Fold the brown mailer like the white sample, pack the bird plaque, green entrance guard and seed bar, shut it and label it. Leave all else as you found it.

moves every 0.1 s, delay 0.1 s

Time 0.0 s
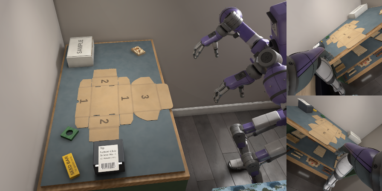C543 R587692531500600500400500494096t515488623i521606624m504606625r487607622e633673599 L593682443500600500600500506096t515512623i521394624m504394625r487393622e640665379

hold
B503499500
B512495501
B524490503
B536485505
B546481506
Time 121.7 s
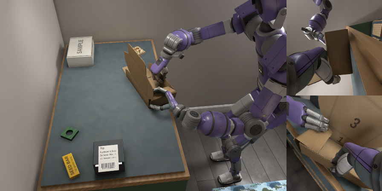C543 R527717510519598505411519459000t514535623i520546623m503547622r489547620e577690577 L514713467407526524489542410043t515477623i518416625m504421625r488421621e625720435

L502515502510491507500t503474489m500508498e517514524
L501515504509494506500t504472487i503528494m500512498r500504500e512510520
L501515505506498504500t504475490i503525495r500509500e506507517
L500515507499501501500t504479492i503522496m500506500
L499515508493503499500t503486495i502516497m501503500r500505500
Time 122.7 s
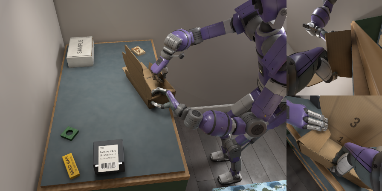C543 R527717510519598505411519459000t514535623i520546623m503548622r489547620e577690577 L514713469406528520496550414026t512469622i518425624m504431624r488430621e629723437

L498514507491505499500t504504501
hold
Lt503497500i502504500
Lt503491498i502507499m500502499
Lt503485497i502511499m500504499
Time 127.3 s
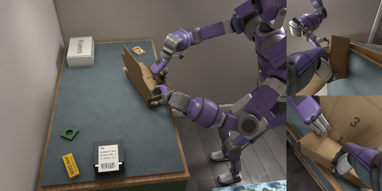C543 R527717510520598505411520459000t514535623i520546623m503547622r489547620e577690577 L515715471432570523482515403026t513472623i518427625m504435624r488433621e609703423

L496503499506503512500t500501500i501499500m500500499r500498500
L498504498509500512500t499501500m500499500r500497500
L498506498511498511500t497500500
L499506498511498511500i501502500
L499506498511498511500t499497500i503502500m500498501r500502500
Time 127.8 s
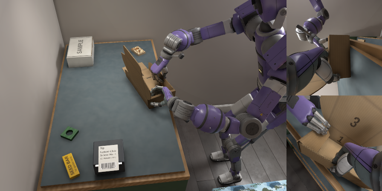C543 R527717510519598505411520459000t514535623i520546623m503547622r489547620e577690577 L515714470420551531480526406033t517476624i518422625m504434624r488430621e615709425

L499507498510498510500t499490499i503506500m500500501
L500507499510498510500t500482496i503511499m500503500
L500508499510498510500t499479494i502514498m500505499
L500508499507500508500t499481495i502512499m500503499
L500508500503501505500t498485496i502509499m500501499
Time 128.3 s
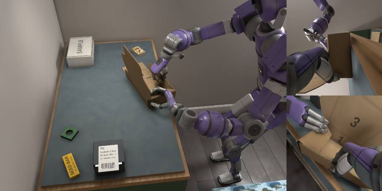C543 R527717510519598505411520459000t514535623i520546623m503547622r489547620e577690577 L515713470412532534481542411030t518475624i518424624m504435624r488432621e621717431

L499508500500502504500t497491498i503505500m500499500
Lt497495499i503503500m500498500
L499508501
hold
Li501504500
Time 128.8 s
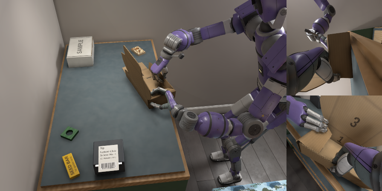C543 R527717510519598505411520459000t514535623i520546623m503547622r489547620e577690577 L515713469411530534480543412033t518476624i518422624m504433624r488432621e622718433

L498508501496503503500t499497499i501502500
L497507500494505504500t500501500i501500500
L497506500493506504500t500501500i501499500m500499500r500499500
L496506500492506503500t499502500i501499500m500498500r500497500
L496506500493505503500t499502500i501499500m500497500r500496500
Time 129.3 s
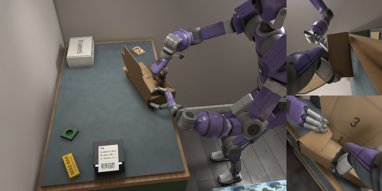C543 R527717510519598505411520459000t514535623i520546623m503547622r489547620e577690577 L514712469412531537475537411037t519478624i517419624m504432624r488431621e620717432

L496506500493504503500t498504500i502497500m500495500r500494500
L496506500494503503500t497512500i502491501m500486500r500486500
L496506500495503503500t496520500i505486501m500485501r500484500
L496506500495503503500t497520500i504482500m501483501r500482500
L496506500494504502500t499511500i506487499m501487500
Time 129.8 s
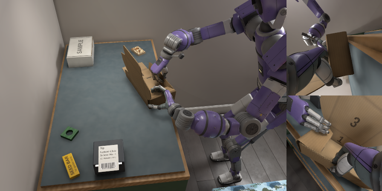C543 R527717510519598505411520459000t514535623i520546623m503547622r489547620e577690577 L513712469414532540469529409070t516495624i517403624m503417625r488414622e617714430

L496507501494504502500t500503500i506493499
L495507501495504502500t500499500i507501501m500496500
L495508500496504502500i507504502
L495508500496504502500i507507503
L495508500495503502500i506508503
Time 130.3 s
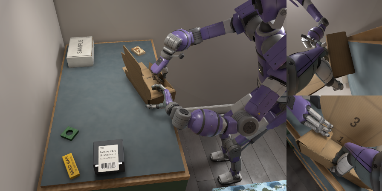C543 R527717510519598505411519459000t514535623i520546623m503547622r489547620e577690577 L513711470417533544462524411088t515501624i520391623m504406625r488405622e613711429

L495509499495503502500i505509503
L495509498496502503500i505509503
L495509498i504509503
L494510499498504503500i504509503
L493510501498508503500i503509503
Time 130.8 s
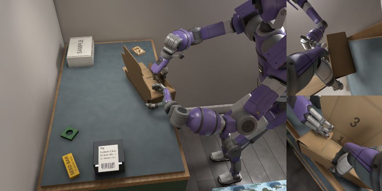C543 R527717510519598505411519459000t514535623i520546623m503548622r489547620e577690577 L513711471418534546458520411085t515501624i522396625m504406625r488405622e611709428

L492510501498510502500
L492510502498510502500i503509502
R501518501 L493510502498510503500i503509502
L493510502498511503500
L494510501498508502500
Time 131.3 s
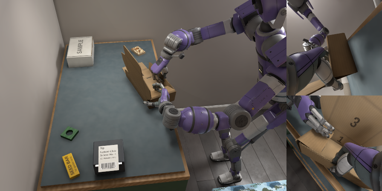C543 R527717510519598505411519459000t514535623i520546623m503547622r489547620e577690577 L512710473428534560443519420082t515501624i522401626m504406625r488405622e602703431

Li503504501
Li502503501
hold
Lt500497500i502503501m500502500r500502500
L496510498499499502500t500491500i501508500m500507500r500507500
L497510498500498502500t500488500i500512500m500512500r500512500
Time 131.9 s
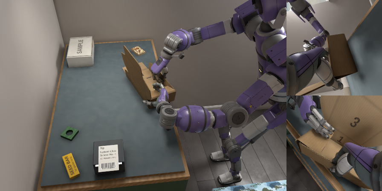C543 R527717510519598505411519459000t514535623i520546623m503547622r489547620e577690577 L511711474431535563439519423081t515499624i521400626m504407625r488407622e599699432

Lt500494500i501511500m500510500r500506500
L498509499500499502500t500495500i502511500m500505500r500505500
L499509499t501487500i502507501m500503500
L499509499500498501500t502470495i502515500m500507498
L499509499500498501500t504459489i502521499m500511498
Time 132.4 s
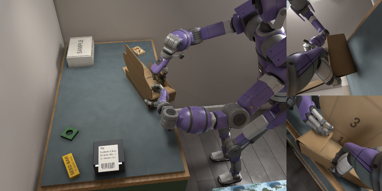C543 R527717510519598505411519459000t514535623i520546623m503547622r489547620e577690577 L512711473429535561442520421053t515484624i519413625m504419625r488417622e600701431

L499509500500498501500t503472492i502516499m500507498
Lt502479495i502512499m500506500r500504500
L502509502500500502500t501490499i502503500m500501501r500507500
L502510503500500502500t501496500i502499501m500498502
L501511503t501498500i502497501m500496501
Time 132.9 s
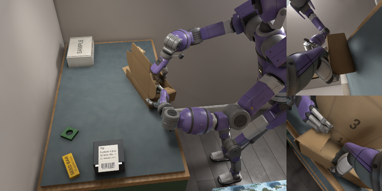C543 R527717509520598505411520459000t514535623i520545623m503547622r489547620e577690577 L511711472428535560445522420035t514476623i519423625m504429624r488422622e602702431

L501513502498500502500t501499500i502497500
L500514502t501500500i502498500m500498500
L500516502498499502500t501501500i503498500m500498500
L501517502498499502500t501502500
Li503499500
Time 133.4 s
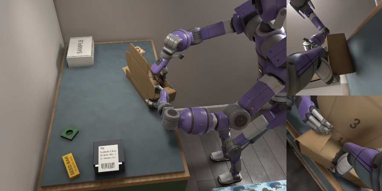C543 R527717510519598505411520459000t514535623i520546623m503547622r489547620e577690577 L511712472428536559445522419043t514480624i517418625m504424625r488424622e602702431

Lt501500500i504501500m500501500r500502500
Lt501499501i504501501
Lt501500501
hold
L500516503i504500500
L499516503
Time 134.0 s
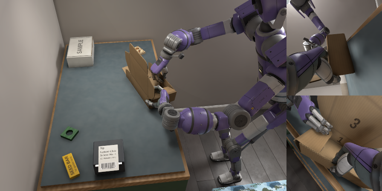C543 R527717510519598505411520459000t514535623i520546623m503547622r489547620e577690577 L511712472428537559446522419045t515481624i517418625m504425625r488426622e602702431

L499516504
L499516505
L498516505
L498516505
L498516505
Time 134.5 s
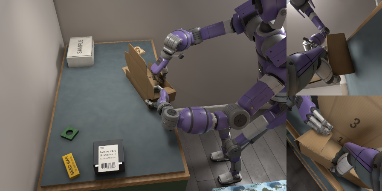C543 R527717510519598505411520459000t514535623i520546623m503547622r489547620e577690577 L511712473428537559445523419046t515482625i517417625m504425625r488426622e601702431

hold
hold
L499515503
hold
hold
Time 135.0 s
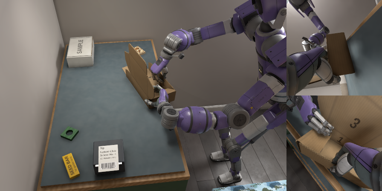C543 R527717510519598505411519459000t514535623i520546623m503547622r489547620e577690577 L511712474428537559446522419046t515482625i517416625m504425625r488426622e601702432

hold
hold
L499515502
L498516502
L498516503
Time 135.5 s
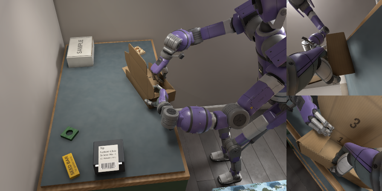C543 R527717510519598505411519459000t514535623i520546623m503547622r489547620e577690577 L510713474428537559446522419047t515482625i517416625m504425625r488426622e601702432

L498516503
L498516502
L498515502
hold
hold
L499516500498496504500i503502501
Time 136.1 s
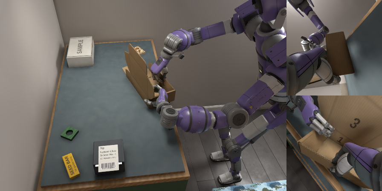C543 R527717510519598505411519459000t514535623i520546623m503547622r489547620e577690577 L510713475428537558446522419047t515482625i517415625m504425625r488426622e600702433

L499516499497492504500t500501500m500498501r500498500e517514495
L500515497497490504500t500505500m500495501r500493500
L500515497498490505500t500507500i503502500m500493500r500491500
L500516497499490505500t500506500r500493500
L501516497499489504500i504502501
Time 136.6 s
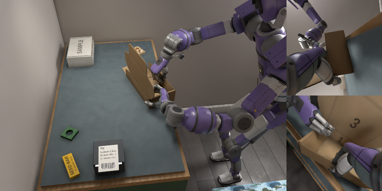C543 R527717510519598505411519459000t514535623i520546623m503547622r489547620e577690577 L510713473420538547458521412055t515487625i517415625m504419625r488418622e606706430

L502516498498489504500i505503501
L502516498497488505500
L502516497497489505500i505504500m500499500
L502516498497490504500i506504500
L501516499497494504500
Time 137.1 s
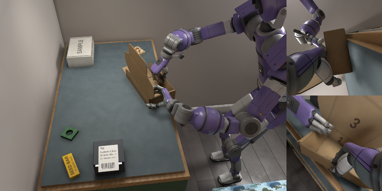C543 R527717510519598505411519459000t514535623i520546623m503547622r489547620e577690577 L511713470412538530476521405058t515489625i518416625m504417625r488416622e615712428

hold
Li505503501
L500517501497500504500i506503501
Li506503501
Lt500498500i503504500m500503500r500503500
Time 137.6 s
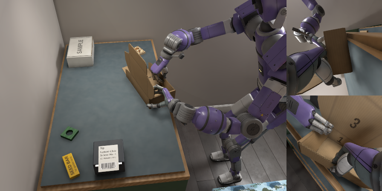C543 R527717510519598505411519459000t514535623i520546623m503547622r489547620e577690577 L511713470411538527481522404058t515489625i521417625m504417625r488416622e618713428

L501517501497500504500t500492500i501509500m500508500r500508500
L502517501498499503500t500488500i500512500m500512500r500512500
L503517501498498503500t500489500i501512500m500511500r500510500
L503517501498498503500t501491498i502506499m500502499r500504500
L503517501499498502500t502477493i502514497m500505498r500503500
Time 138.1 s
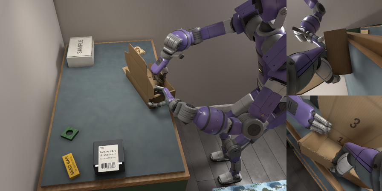C543 R527717510519598505411519459000t514535623i520546623m503547622r489547620e577690577 L512713470411538524484524404037t514479625i518426625m504429625r488429622e619714428

L504517501499498502500t505463486i502521495m501509497
L505517502500498503500t505462484i502522494m501510497
L506517503500499503500t506462484i502519495m500508498r500502500
L506518504501500503500t505470489i501513498m500503500r500503500
L507518505501501502500t504478493i501506500m500498501
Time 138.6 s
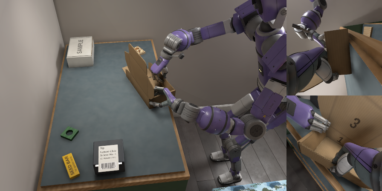C543 R527717510519598505411520459000t514534624i520545623m503547622r489547620e577690577 L513713469410539518493530405017t513471622i519437622m504440622r488432622e623716428

L506517505497504500500t504487497i502502501m500495502
L505517505494508498500t504493498i502499501m500494502
L505516505493510496500t504497500i503498501m500495502
L505516504493510496500t505499500i503499501m500496501
L504515503492509496500t505499501i503500501
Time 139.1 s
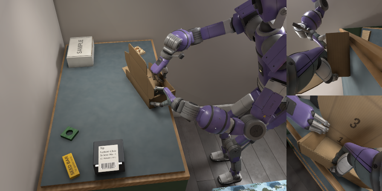C543 R527717510519598505411520459000t514535623i520545623m503547622r489547620e577690577 L514714470414547521492528404027t511474623i518431624m504433624r488434622e622715427

L503515503492509495500t504499500i502500500m500498500
L503514502492510495500t503497499i502502500
L502513501493509496500t503492499i502504500m500501500
L502513501495506498500t503486497i502508499m500502499
Lt504477494i502513497m500505499
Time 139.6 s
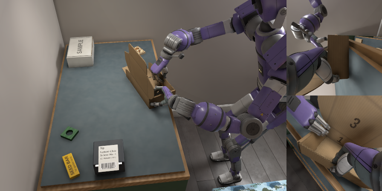C543 R527717510519598505411520459000t514534624i520545623m503547622r489547620e577690577 L515715471423558525484520403033t513478624i519428625m504431624r488434622e615709424

L502513500498504502500t505472492i502515497m500505499
Lt505473492
Lt504476494i502509499m500501500
Lt503480495i502507499m500499500
L503513501499504501500t502489498i501504500
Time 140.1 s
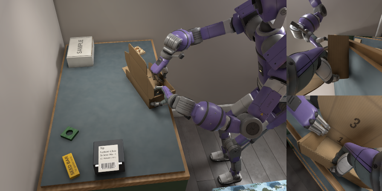C543 R527717510519598505411520459000t514535624i520545623m503547622r489547620e577690577 L515715471423559524485519403027t513476624i519433624m504437623r488434622e615709424

L503513502499502500500t500498500i500501500m500501500
L504513503499499497500t501500500i500499500m500499500r500499500
L505513504499495494500t501500500m500499500
L505511505500491492500r500499500
L505509505500489491500
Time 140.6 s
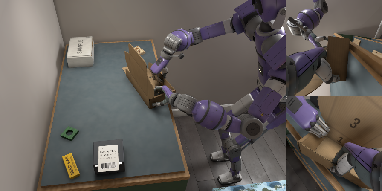C543 R527717510519598505411520459000t514534624i520545623m503547622r489547620e577690577 L517717472427566518494520402031t513478624i518430624m504435623r488433622e616709423

L504507504500488490500
L503505504500488490500
L503503505500487489500i500502500
L503502505500487489500
L503502504500487489500
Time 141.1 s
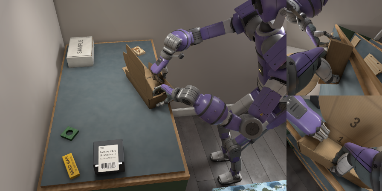C543 R527717510520598505411520459000t514535624i520545623m503547622r489547620e577690577 L520720474439580502521519404030t513478624i519431624m504435623r488433622e616710424

L503503504501487489500
L502503504501489490500i501501499
L501503503500492492500
L500502501500495495500i500499500m500501500
L499502500
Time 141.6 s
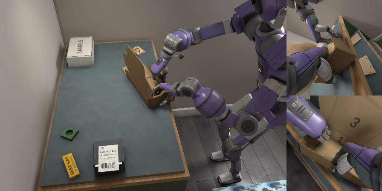C543 R527717510520598505411520459000t514534624i520545623m503547622r489547620e577690577 L523721476455589492542514410029t513478624i519432623m504434624r488433622e613710428

hold
Li500502500
hold
Li500502500
Lm500502499
L499503500
hold
L499503500
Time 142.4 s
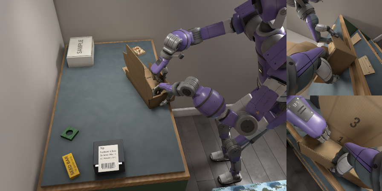C543 R527717510520598505411520459000t514534624i520545623m503547622r489547620e577690577 L523721476455589492543514411028t513478624i519433624m504435623r488433622e613710429

hold
hold
Lt502498500i502497502m500497502r500502500
Lt502494500i502500501m500496502r500505500
Li502502501r500505500
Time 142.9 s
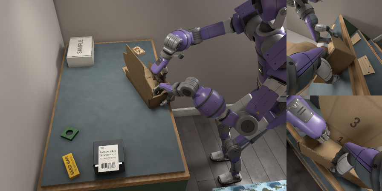C543 R527717510520598505411520459000t514534624i520545623m503547622r489547620e577690577 L523722476455589492543514411029t514477624i520432625m504434624r488434622e613710429

Lt501495500i501502500r500505500
Lt501495499m500501500r500501500
Lt503480494i499510497m500506499
Lt504465485i499518493m500510496
Lt505461481i499520492m500510496r500502499
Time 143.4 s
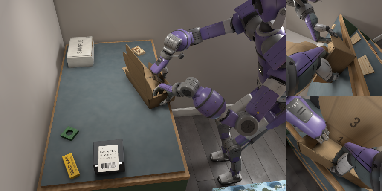C543 R527717510520598505411520459000t514534624i520545623m503547622r489547620e577690577 L523722475456589492543513411018t515470623i521438624m504436624r488437622e613710428

L498500503t506463481i499519493m500509497r501507498
Lt506465483
Lt506467483m501506499
L499499505503500501500t507466482i500513495r500504499
L499499504506500502500m500506498
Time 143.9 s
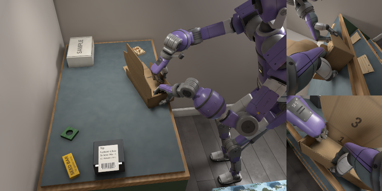C543 R527717510520598505411520459000t514534624i520545623m504547622r489546620e577690577 L523722475456589491544513411004t514463622i520445622m504443623r488441621e613710428

L500498502509501504500
L501498500511501506500r500505498
L501499499513501507500r500506498
L501498497514501507500r501507497
L501498497513500506500m501508496r501509496
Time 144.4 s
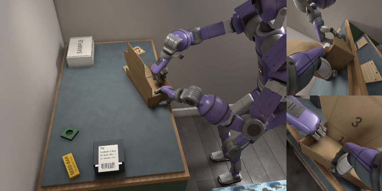C543 R527717510520598505411520459000t514534624i520545622m504547622r489546620e577690578 L524722474448585508540533415004t513462622i520444623m504441624r487439622e620714427

L500498496511500505500
L499497496508500504500
L499498496506501503500
hold
hold
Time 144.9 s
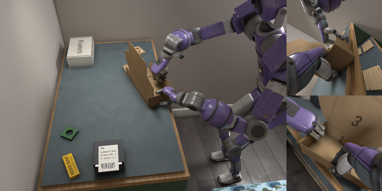C543 R527717510519598504411519459000t515534624i520545622m504546621r489546620e577690577 L524722474444582514540542418005t512463622i520445623m504442624r488438622e625716427

hold
L498499496503501503500t510469484i500510496m500507496
L498500496501501503500t510475489i500507498m500505497r500509496
L497503496497501503500t509479492i500504499m500504498r500508496
L497506496493500504500t508482493i500503499m500504498
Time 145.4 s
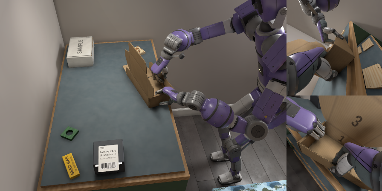C543 R527717509519598504411519459000t515534624i520545622m504547622r489546620e577690577 L524722474443582511540539417005t513463622i521444623m504441624r487438622e625716426

L496509497490498505500t506485495i500502499m500504498
L496511497488498505500t505488496m500504498r501508497
L496512497488498504500t504490497
L495514497488497503500t503492498
L495516498489497503500t501490497i499505498m500503499r500504498
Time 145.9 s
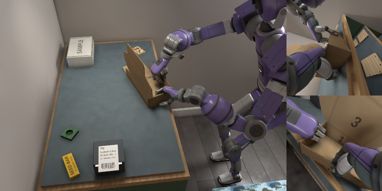C543 R527717509519598505411519459000t514534624i520545623m504547622r489546620e577690577 L523722473439579493541525412005t516461622i521441624m504439624r487437622e623716427

L495517497491498502500
L495518497493498502500i500506498m500504499
R501518501
hold
Lt500491497r500504499
hold
L495520498
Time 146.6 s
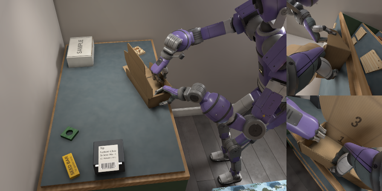C543 R527717509519598505411519459000t514534624i520545623m504547622r489546620e577690577 L523722473438578489541520411005t517460622i522440624m504438625r487436622e622716428

L495521498
L495522498
L495523498
hold
hold
L495524498
L495525498
L495526498
L495527498
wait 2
L495525498493498501500t500495498i499503499m500502499r500502499
L495523499494499499500t501500500i500501500m500501500r500501500
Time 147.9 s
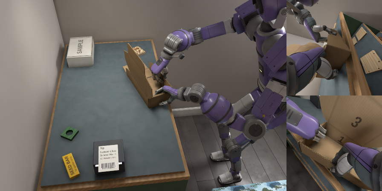C543 R527717509519598505411519459000t514534624i520545623m504547622r489546620e577690577 L523722473439578490542521412005t516460622i521441624m504438625r487436622e622716428

L495520500495499497500t500501500i500499500m500499500r500499500
L496515501496499496500t500502500i500498500m500498500r500498500
L496511502497499495500t500502500i500498500m500498500r500497500
L496506503497500494500t500503500i500498500m500497500r500497500
L496502504498500493500m500498500
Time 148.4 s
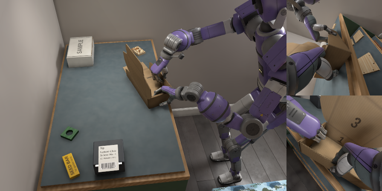C543 R527717509520598505411520459000t514534623i520545623m504547622r489546620e577690577 L523723473447584491542517411011t516463622i521438624m504436625r487433622e619714428

L497499503499500493500m500499500
L498497502500500495500t501499500
L499496502501500497500
L499498501500500498500i500501500
Lt501497499
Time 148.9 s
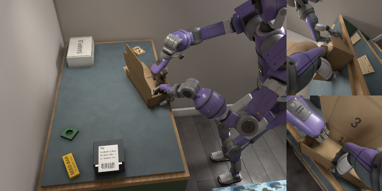C543 R527717509520598505411520459000t514534624i520545623m504546622r489546620e577690577 L524722475455589492543514411016t516467623i521437624m504434625r487431622e614711429

Lt501496499
hold
Lt500496499
hold
Lt498504501i500499501m500502500r501505499
Lt498505501i500501501m500505500r501507499
Li500502501r500506499
L498502500i500504500m500505500r500505500
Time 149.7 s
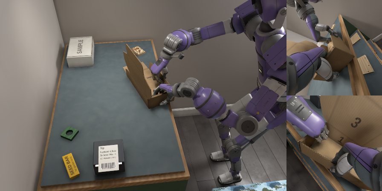C543 R527717509520598505411520459000t514534624i520545623m504546622r489546620e577690577 L524722475456589492543513411017t515469624i521438625m504437625r488437622e614711429

Li500505500m500505500r500505500
Lt500501500i500505500m500505500r500505500
Li500505500m500505500r500505500
Li500506500m500505500r500501500
Li500506500m500500499r500499500
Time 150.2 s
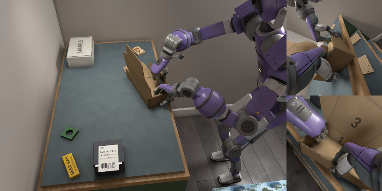C543 R527717509520598505411520459000t514534624i520545622m504546622r489546620e577690577 L523722475456589492543513411012t515471624i521445626m504444626r487443622e613711429

R502517502 Lt501490498i499505497m500502498r500502499
Lt502476492i498512493m500506496r501504499
Lt504465484i498520489m501511495r501505498
Lt505464481i499522488m501512494r501506498
Li499523488m501513494
Li498524488
